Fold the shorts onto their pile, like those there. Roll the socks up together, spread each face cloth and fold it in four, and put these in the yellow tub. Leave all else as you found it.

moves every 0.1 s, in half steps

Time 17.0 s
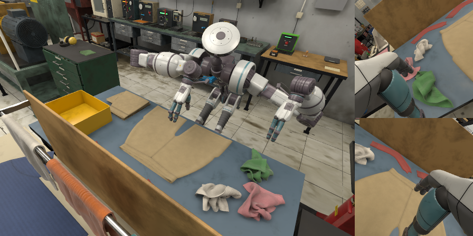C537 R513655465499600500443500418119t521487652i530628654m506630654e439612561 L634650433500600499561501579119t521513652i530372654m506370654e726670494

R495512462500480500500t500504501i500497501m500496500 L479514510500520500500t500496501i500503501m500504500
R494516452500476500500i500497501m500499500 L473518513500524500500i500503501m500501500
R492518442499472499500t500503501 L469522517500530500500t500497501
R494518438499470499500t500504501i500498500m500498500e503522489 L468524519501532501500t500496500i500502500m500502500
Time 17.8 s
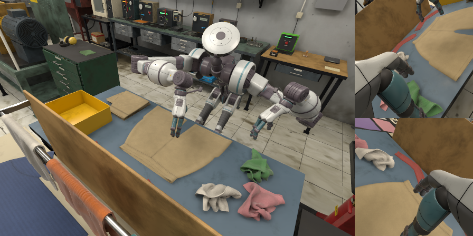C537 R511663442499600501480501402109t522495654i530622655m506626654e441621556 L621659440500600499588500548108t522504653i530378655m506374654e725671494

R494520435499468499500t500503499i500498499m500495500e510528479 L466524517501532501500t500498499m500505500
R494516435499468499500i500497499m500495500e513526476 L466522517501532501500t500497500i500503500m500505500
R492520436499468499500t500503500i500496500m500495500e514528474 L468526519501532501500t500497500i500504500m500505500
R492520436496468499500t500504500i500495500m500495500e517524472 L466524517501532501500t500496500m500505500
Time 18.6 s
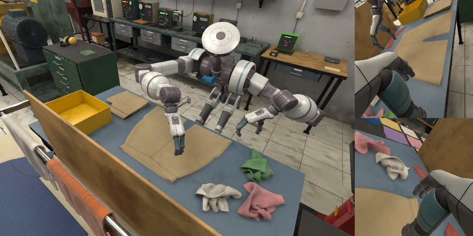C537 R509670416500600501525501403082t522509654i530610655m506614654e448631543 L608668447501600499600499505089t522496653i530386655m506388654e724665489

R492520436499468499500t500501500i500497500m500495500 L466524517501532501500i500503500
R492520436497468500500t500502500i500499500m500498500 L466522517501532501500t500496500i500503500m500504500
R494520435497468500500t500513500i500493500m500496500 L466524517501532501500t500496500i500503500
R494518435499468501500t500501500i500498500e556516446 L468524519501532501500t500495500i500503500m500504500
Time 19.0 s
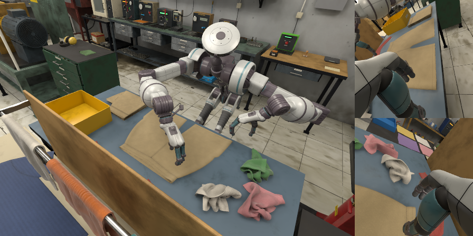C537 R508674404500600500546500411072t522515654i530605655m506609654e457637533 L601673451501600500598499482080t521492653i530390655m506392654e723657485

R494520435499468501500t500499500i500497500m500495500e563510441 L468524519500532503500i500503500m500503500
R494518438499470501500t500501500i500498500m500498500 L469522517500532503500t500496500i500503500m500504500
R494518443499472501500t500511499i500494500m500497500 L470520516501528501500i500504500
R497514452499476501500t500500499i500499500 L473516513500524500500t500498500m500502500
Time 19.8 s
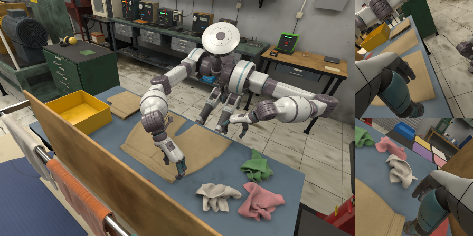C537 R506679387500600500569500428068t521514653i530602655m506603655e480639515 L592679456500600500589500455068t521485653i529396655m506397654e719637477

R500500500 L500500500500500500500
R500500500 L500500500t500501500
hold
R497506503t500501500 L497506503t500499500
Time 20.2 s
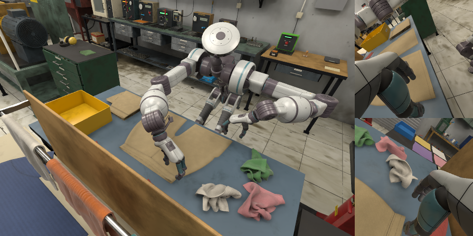C537 R506679387500600500569500428068t521514653i530602655m506603655e480639515 L592679456500600500589500455068t521486653i529397655m506397654e719637477

R493518510t500505500i500498500m500498500 L490518510t500496500i500502500m500501500
R486534517499500499500t500502500i500499500m500499500 L480532517501500501500t500499500i500501500
R478546523t500502500i500496500m500496500 L472544523t500498500i500504500m500504500
R476552524499500496500t500507500i500496500e461534529 L469550526501500501500t500496500i500505500m500505500
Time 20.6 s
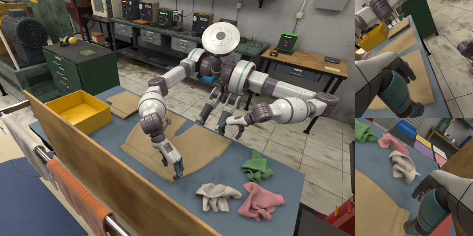C537 R503686391500600499569499428062t522517653i530600655m506600655e475643518 L588686459499600501589501455063t521484653i529400655m506400655e718635476

R478552523t500501500i500499500m500499500 L472552526500500503500m500505500
R483548520499500499500t500502500i500498500m500497500 L478548520t500496500i500505500m500505500
R490542513t500502500i500495500m500495500 L485542513500500503500t500496500i500504500m500504500
R494534506t500503500m500495500 L492534506t500496500i500504500m500501500
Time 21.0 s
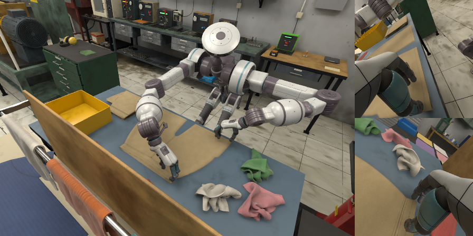C537 R500695394501600498569498428054t522521653i530595655m506595655e469649523 L584695463498600501589502455052t522478653i529406655m506406654e715629473

R497528503t500506499i500495499m500498499 L497528503t500489499i500508499m500504499
R500524500t500513498i500492498m500496499 L501524501t500499500i501500500m500501500
R500518500t500499500i500499500m499500500 L500518500
R500512500t500496501i500502501m500500501 L500512500
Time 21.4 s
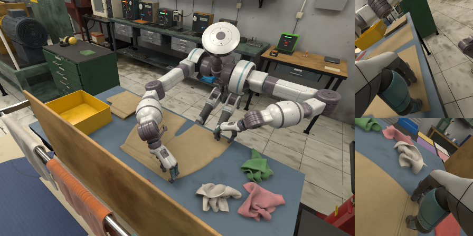C537 R500699394501600498569498428044t522527652i529590654m506593654e469652523 L584699463498600501589502455046t522474653i530408655m506408654e715629472

L500508500t500504501
R500504500
Lt500505501i499499500
Rt500498500 Lm499499500
Lt500506500
Li500498499
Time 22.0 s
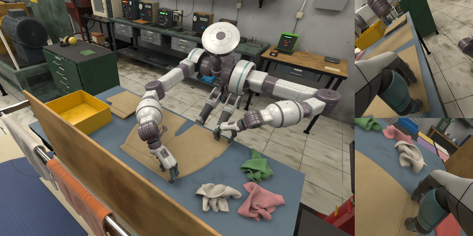C537 R500700395501600498569498428049t521523653i530592655m506593655e469653523 L584699463498600500589502455047t521475653i529408654m505407654e714628472

Li500498500
Lt500506501
Lt500506501m500499501
R500504497t500498501 Li501499500
Lt500507501
Lm501498500
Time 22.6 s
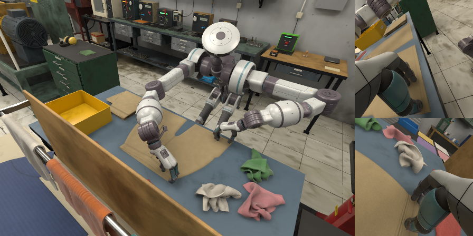C537 R500700394501600498569498428049t521523654i530592655m506593655e470653523 L584699463498600500589502455050t521477653i530407654m506407655e714628472

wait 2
R500506500t500502500i500498500m500499500 L501506499t500499500i500502500m500502500
R499508501t500507499i500495499m500498499 L499504499t501494500i500504500
R496508501t501514498i500491499m500495499 L497504500t502483497i499510499m500506499
R496508501t502522495i500487497m500493498 Lt503473494i499517497m500509498
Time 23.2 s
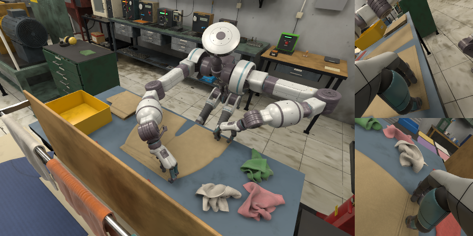C537 R500700395501600498569498428035t522532653i529585654m506589654e469653524 L583699463498600501589502455033t522466652i530414654m506411654e714627472

R496506501t502526493i500484496m500490498 L496504501t502474493i500517496m500511498
R497504503t501521494i500487496m500491498 L496502501t501482495i500513497m500510498
R497502503t500511497i500492498m500493499 L496500501t500493498m500507499
R496500504t500504500i500496500m500496500 L497500503t500500501i500504500m500504500
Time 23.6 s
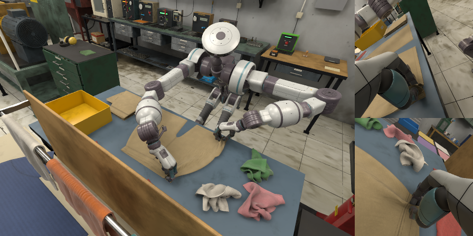C537 R499701395501600498569498428004t523551648i530572651m506579652e468654524 L582699464498600501589502455003t523447647i530426652m506422652e713626471

Rt500501501 L496500501t500502502i500503500
R496502504i500497501m500498501 L496500501t499503502i500502500m500502501
Rt499500501m500498501 L496500501t499503502i500501501
R494502503m500497500 L496502504m500502501
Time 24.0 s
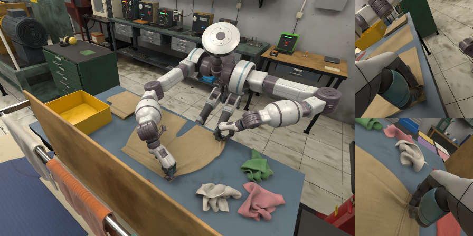C537 R499701396501600498569498428004t523550650i530571652m506577653e468654525 L582699464498600501589502455004t522451650i530428653m506424653e713625471

R496502504m500497500 L494502503i500501500
Rt500502500i500497500m500497500 L496502501t500498500i500502500m500502500
R497502503t500504499i500496499 L496500501t501495499i500504499m500503499
R497502503t500507498i500493498m500497499 L496500501t501492498i500505498m500503499
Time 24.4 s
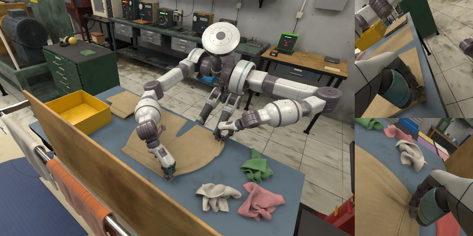C537 R498700397501600498569498428002t523550650i530571653m506574653e467654526 L581699464498600501589502455002t522450650i530429653m506427653e712623470

R496502504t501512496i500491497m500495499 L496502501t502487496i500509497m500505499
Rt501515495i500489496m500494498 L496502501t502484494i500511496m500506498
R497504503t502517493i499486495m500494498 L494502503t502483493i500513496m500506498
R497504503t501518492i499485494m500495498 Lt502482493i499514495m500506498
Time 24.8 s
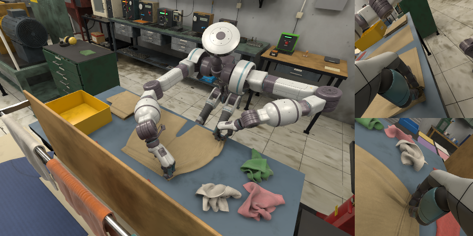C537 R497700397501600498569498428000t523552650i530571653m506570652e466654526 L580699465498600501589502455000t522449650i530430653m506429652e711622469

R494504503t501519492i499484494m500495498 L496502501t502481492
R494504503t502519492 L496502501t502480492i499515494m500506498
R494504503 L496502501
Ri500483494m500495499e496496504 Lm501506498
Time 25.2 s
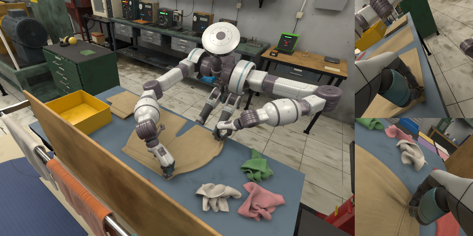C537 R497700398501600498569498428000t523552650i529571653m506569652e465654527 L579699465498600501589502455000t522448650i529430653m505431653e710621469

L499502501t503480492i500516494e499508499
Rt502520492 Le503510500
Ri500483494m501495498 Lt503479491m500506497
Rt502521491i500482493
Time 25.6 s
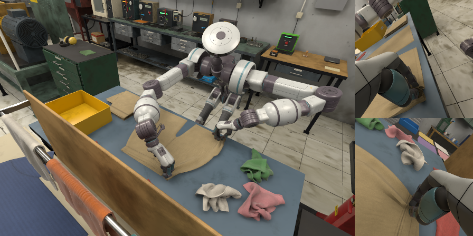C537 R497700398502600498569498428000t522551651i529570654m506568653e465653527 L579699465498600501589502455000t522448651i530430654m506431653e710622469

Rt502522491m501495498 Li499517493
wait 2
Rm500494498
R496502501 L497498500
R494498503m500494497 L492490506
R489490506i501481493 L483478511
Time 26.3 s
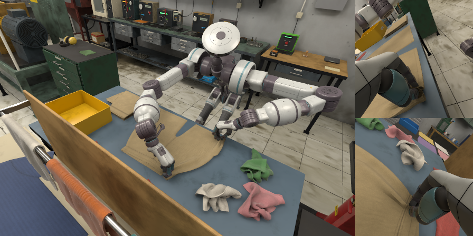C537 R496700398501600498569498428000t522551651i528570654m506567653e465653527 L579698466498600501589502455000t522448651i528430653m506432653e710621468

R486482509 L475466517
R483474511t502523490 L470456521
R483470514 L466452523
R480470514 L465450524
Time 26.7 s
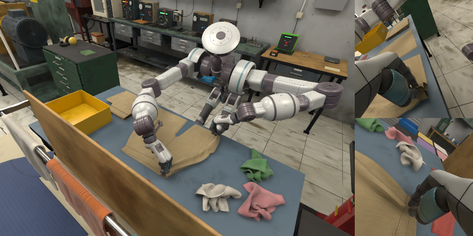C537 R494697400501600498569498428000t523551651i531569654m506565652e462652529 L574692469498600501589502455000t522448651i528430654m506432653e705613466

R480470514 L463450526
R480472514 L463450526
R480470514 L462450527
R477472514e483482514 L462450527
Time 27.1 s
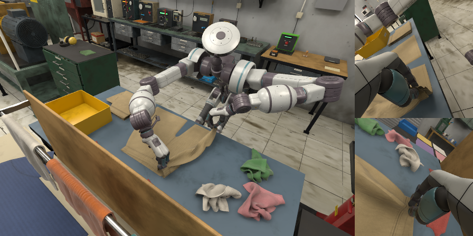C537 R489690403501600498569498428000t523551651i531569654m506565652e459649532 L566680475498600501589502455000t522448651i528430654m506432653e698602464

R477472514 L462452527
R479472516 L461452526
R480470514 L459454527e459446496
R479472516 L461454529e459446499
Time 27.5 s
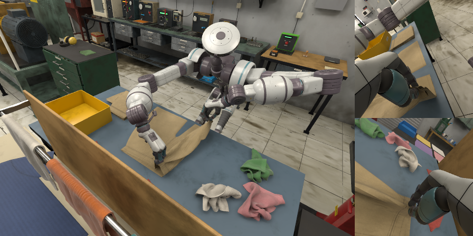C537 R485684406501600498569498428000t523551651i531569654m506565652e456646535 L558670481498600501589502455000t522448651i528430654m506432653e690592463

R478474517 L459454530e460448500
R478476517 L458456529e460452500
R478476517 L456458530
R476476516 L456460530
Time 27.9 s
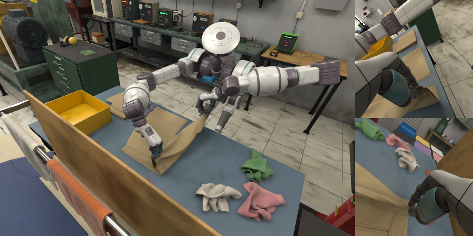C537 R480679410501600498569498428000t523551651i531569654m506565652e453644538 L550662487498600501589502455000t522448651i528430654m506432653e682581463

R476476516 L455460531
R478476517 L455462531
R476478519 L455464534
R473480519 L452466534
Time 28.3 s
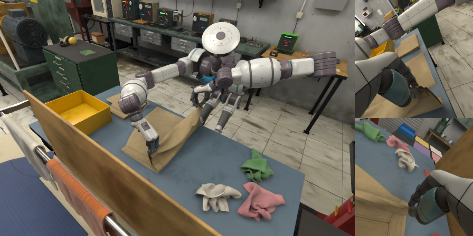C537 R476675413501600498569498428000t523551651i531569654m506565652e450642540 L542655492498600501589502455000t522448651i528430654m506432652e672572464

R472482520e485488519 L451468536
R472486520e485490519 L449476534
R472492520e483494520 L449486537e443484489
R478496517 L458496531e453502479
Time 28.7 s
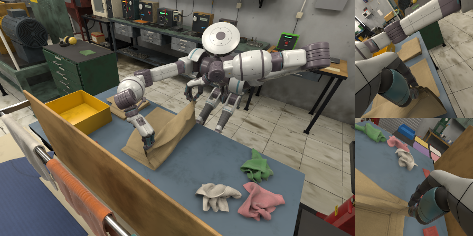C537 R471672417501600498569498428000t523551651i531569654m506565652e447641544 L532649500498600501589502455000t522448651i528430654m506432652e660565464

L476500516e476508485
Le496504496
R503500500500500500500 L503498500
hold
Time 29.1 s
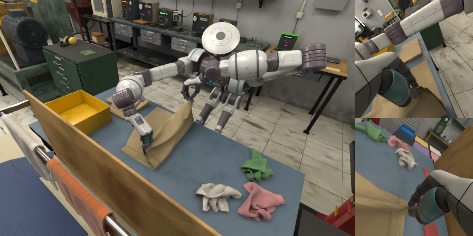C537 R469672418501600498569498428000t523551651i531569654m506565652e446641545 L528649503498600501589502455000t522448651i528430653m506432652e657566462

hold
hold
R497500500
hold
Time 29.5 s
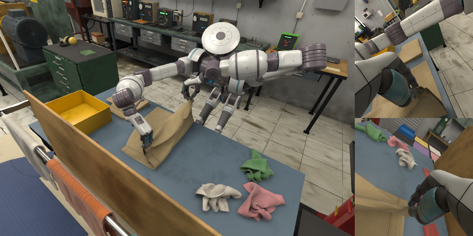C537 R469672419501600498569498427000t523551651i531569654m506565652e446641545 L527649503498600501589502455000t522448651i528430653m506432652e657566462

R499498501
hold
hold
hold
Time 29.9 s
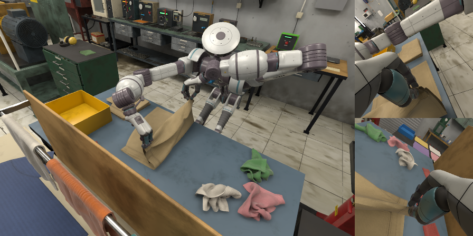C537 R468671419501600498569498428000t523551651i531569654m506565652e446641546 L528649503498600501589502455000t522448651i528430653m506432652e657566462

hold
hold
hold
hold
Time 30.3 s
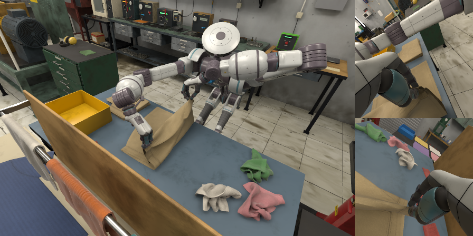C537 R468671419501600498569498428000t523551651i531569654m506565652e446641546 L528649503498600501589502455000t522448651i528430653m506432652e657566462

hold
hold
hold
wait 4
R501500499
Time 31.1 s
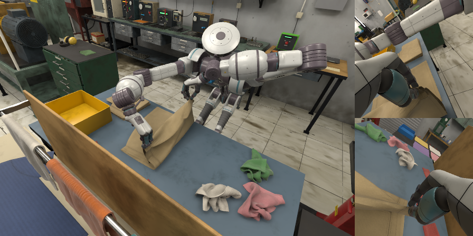C537 R468671419501600498569498428000t523551651i531569654m506565652e446641546 L528649503498600501589502455000t522448651i528430653m506432652e657566462

L501500499 B500499500
R504500496 L504500496 B500497500
R506500497 L507500496 B500496500
R508500494 L507500496 B500495500
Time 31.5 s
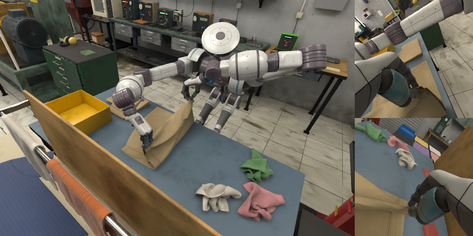C537 R468671418501600498569498428000t523551651i531569654m506565652e446641545 L528649503498600501589502455000t522448651i528430654m506432652e657567463

R508500494 L510498496 B500494500
R514500491 L513498493 B500493500
R514500491 L514500491 B501492500
R517498489 L515500490 B501491500
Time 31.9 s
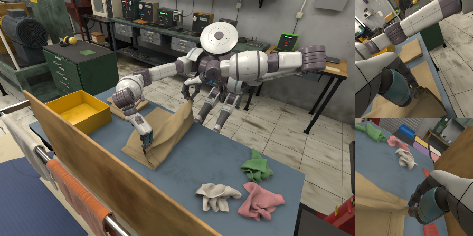C537 R469671419501600498569498428000t523551651i531569654m506565652e445641545 L528649503498600501589503455000t522448651i528430654m506432652e658568464

R517500489 L517500489 B501489500
R518500487 L518500487 B500488500
R520500489 L521500487 B500488500
R521498487 L523498486 B500487500
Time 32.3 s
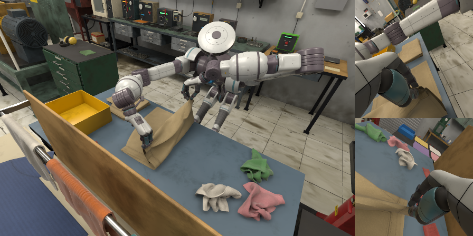C537 R468671419502600498569498427000t523551651i531569654m506565652e443641545 L527649503498600501589503455000t522448651i528430654m506432652e659571466

R524500484 L525500486 B501486500
R524500481 L525500483 B501485500
R524500481e514490486 L525500483 B501485500
R527500481 L525500483 B501484500
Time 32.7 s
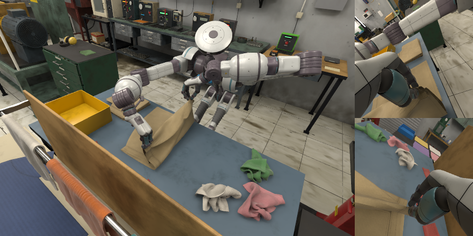C537 R468672418501600498569498427000t523551651i531569654m506565652e441640545 L528649503498600501589503455000t522448651i528430654m506432652e661576469

R531498483 L528498483 B501483500
R530500481 L530498481 B500483500
R527500481 L528500480 B500482500
R530500479 L530500481 B501482500
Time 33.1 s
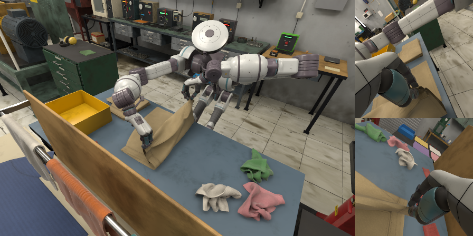C537 R468671418501600498569498427000t523551651i531569654m506565652e439639546 L528649503498600501589503455000t522448651i528430654m506432652e662580474

R531500480 L531500480 B501482500
R531500480 L531500480 B501482500
R532500479 L531500480 B501481500
R531498480 L531498480 B501481500
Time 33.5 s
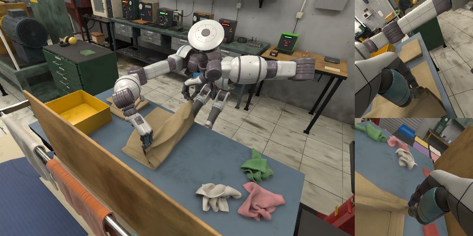C537 R469671418501600498569498428000t523551651i531569654m506565652e437639545 L528649503498600501589503455000t522448651i528430654m506432652e663586479

R531500480 L531498480 B501481500
R531500480e521492481 L531500480 B501482500
R531500480e521490481 L531500480 B501482500
R530500479e522494483 L528500480 B500482500
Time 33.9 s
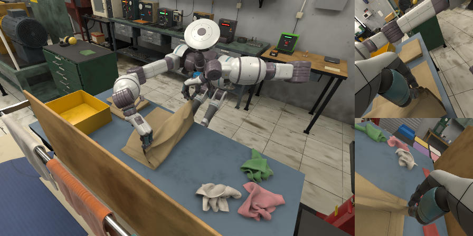C537 R469671418502600498569498428000t523551651i531569654m506565652e435638545 L528649503498600501589503455000t522448651i528430654m506432652e663592484

R528500480e522496483 L530500481 B500482500
R527498481 L528500483 B501483500
R528498483 L528498483 B501484500
R527500481 L527500481 B501484500
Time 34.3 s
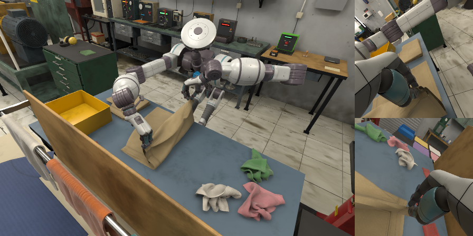C537 R468671419502600498569498427000t523551651i531569654m506565652e434637546 L528649503498600501589503455000t522448651i528430654m506433652e663598490

R527502481 L525500483 B500484500
R524498484 L524500484 B501485500
R524500487 L521498487 B501486500
R520498486 L523500486 B501487500
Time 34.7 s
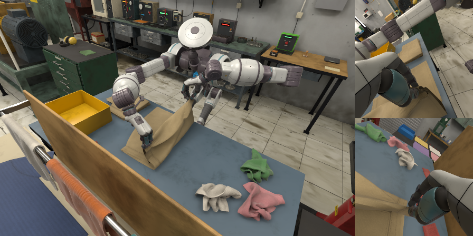C537 R468671419502600498569498428000t523551651i531569654m506565652e434637546 L527649503498600501589503455000t522448651i528430654m506433652e662603494

R520502486 L521500484 B500488500
R521500487 L518500487 B500489500
R518500490 L518498490 B500490500
R515498490 L515500493 B500491500
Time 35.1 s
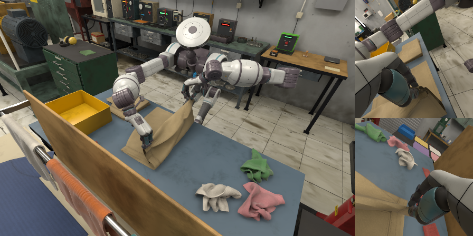C537 R469671419501600498569498427000t523551651i531569654m506565652e434637546 L528649503498600501589503455000t522448651i528430654m506433652e662607498

R513500490 L514500491 B501492500
R511500491 L511500491 B501493500
R508500494 L510500493 B500494500
R507500496 L507500496 B500495500
